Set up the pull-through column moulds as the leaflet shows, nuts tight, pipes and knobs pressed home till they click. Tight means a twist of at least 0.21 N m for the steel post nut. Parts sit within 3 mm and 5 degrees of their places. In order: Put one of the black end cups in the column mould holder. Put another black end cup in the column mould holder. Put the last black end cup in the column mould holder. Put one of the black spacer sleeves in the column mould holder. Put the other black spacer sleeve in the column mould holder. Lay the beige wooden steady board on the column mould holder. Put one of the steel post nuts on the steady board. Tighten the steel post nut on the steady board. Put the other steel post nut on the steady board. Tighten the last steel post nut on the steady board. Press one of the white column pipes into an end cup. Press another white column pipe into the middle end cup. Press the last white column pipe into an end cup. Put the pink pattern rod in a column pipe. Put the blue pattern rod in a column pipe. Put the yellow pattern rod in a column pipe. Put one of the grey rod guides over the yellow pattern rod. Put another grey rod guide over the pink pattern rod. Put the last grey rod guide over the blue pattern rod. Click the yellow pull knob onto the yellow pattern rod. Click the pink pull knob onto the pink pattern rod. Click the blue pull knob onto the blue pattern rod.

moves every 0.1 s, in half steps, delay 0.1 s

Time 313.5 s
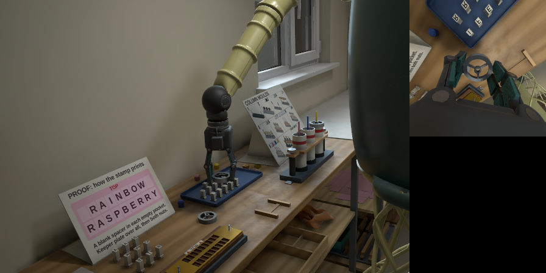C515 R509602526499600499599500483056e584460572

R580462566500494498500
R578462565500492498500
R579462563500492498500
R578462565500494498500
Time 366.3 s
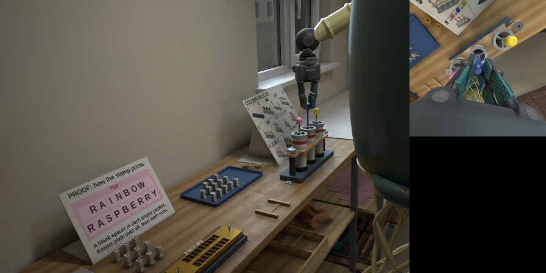C515 R594570603499600499600501505018e699458579

hold
hold
R500522500
R502542500
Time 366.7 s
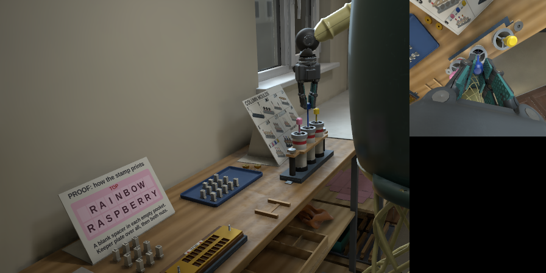C515 R594570602499600499600501505018e699458579

R501544502
R500534502
R500520498
R499508498502500500512
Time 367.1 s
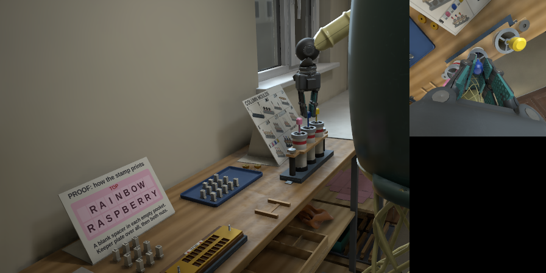C515 R594579603500600498600500505018e697461581

hold
R500500500500500500500
hold
R500496500
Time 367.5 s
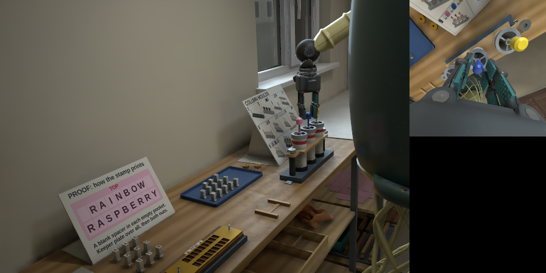C515 R594580603499600499600501504030e696461581

R499476498
R499452496500500500516
R499430489
R501414480500500500533e530480479
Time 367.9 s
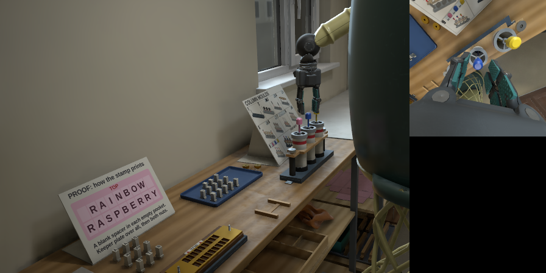C515 R595573603499600499600501505046e698460580

R503412466e537482476
R504418452500500500540
R506424444500500498526
R505434439499500498526
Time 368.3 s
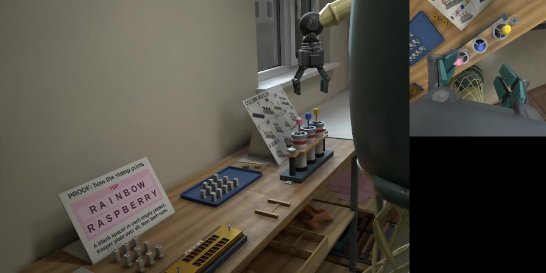C515 R595555595498600500600502505096e706455575

R503450449
R503466466
R502484484
hold
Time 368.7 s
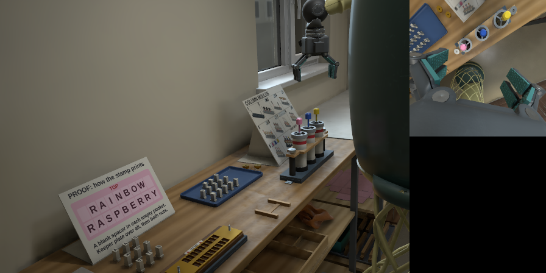C515 R596545586499600499600501505112e711452571

R499502498
hold
hold
hold
